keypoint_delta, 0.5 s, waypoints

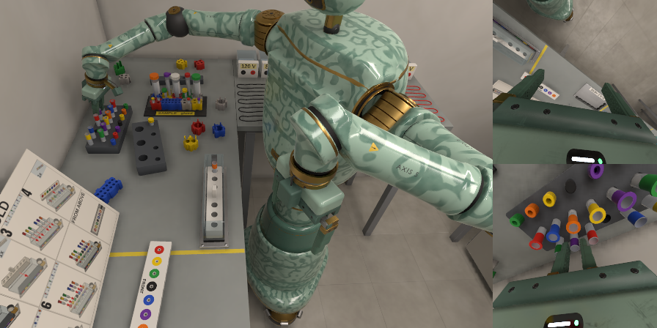R -496 732 960, -24 97 6, -20 1 -98, 20. L 114 478 331, 0 100 0, 50 0 -87, 110. Base. Camera 805, 4 72 70, 100 -5 0

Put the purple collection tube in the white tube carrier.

R500490500498500492502499508 L500500500 B500500500
